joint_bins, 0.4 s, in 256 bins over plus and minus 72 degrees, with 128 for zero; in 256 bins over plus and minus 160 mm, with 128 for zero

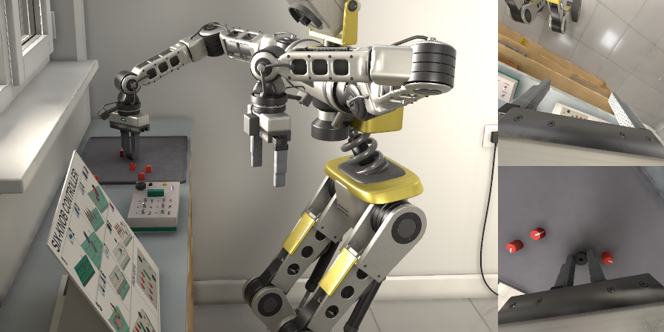R joints 99 70 -121 82 -83 68 -25, 438 -466 25, 0 0 -100, 58 -81 0, 24. L joints -14 113 26 126 114 -85 43, 321 312 222, 0 0 -100, 0 100 0, 110. Torso joints 316. Base. Camera 830 1588 710, -33 -89 -33, -94 34 1

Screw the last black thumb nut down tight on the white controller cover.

143 129 129 145 126 142 117 0 128 128 128 128 128 128 128 255 129 128 128 128
